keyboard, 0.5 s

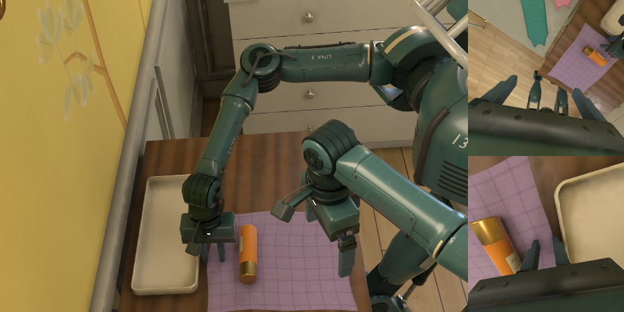R -150 1090 818, -1 100 0, -100 -1 4, 26. L 74 803 619, 0 100 0, -33 0 94, 110. Base. Camera 1103, -7 69 72, 100 10 0

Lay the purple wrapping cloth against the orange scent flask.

R> x11
